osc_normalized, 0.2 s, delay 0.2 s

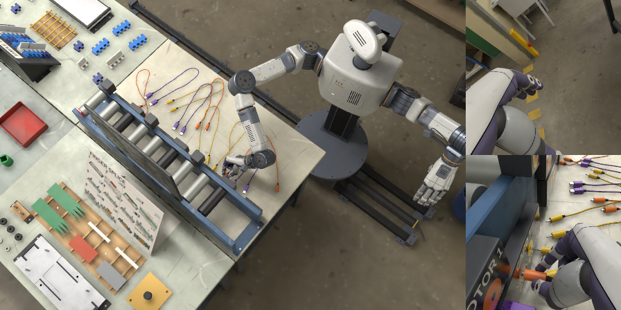R 660 -286 57, 56 -15 -81, -26 -97 0, 2, tips 13 34 124, 16 56 126, 7 45 63, -10 43 56, -22 42 51. L 448 399 418, 0 0 -100, -100 0 0, 96, tips 15 12 123, 21 -106 124, 4 -106 125, -13 -107 122, -28 -104 102. Base. Camera 1171 133 1880, -31 -22 -93, -52 85 -3

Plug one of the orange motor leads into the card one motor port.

[0.010, 0.001, -0.001, -0.003, 0.006, -0.024, 1.00, 0.000, 0.000, 0.000, 0.000, 0.000, 0.000, 0.000, 0.000, 0.000, 0.000, 0.000, 0.000, 0.000, 0.000, 0.000, 0.000, 0.000, 0.000, 0.000, 0.000, 0.000, -1.00, 0.000, 0.000, 0.000, 0.000, 0.000, 0.000, 0.000, 0.000, 0.000, 0.000, 0.000, 0.000, 0.000, 0.000, 0.000, 0.000, 0.000, 0.000]
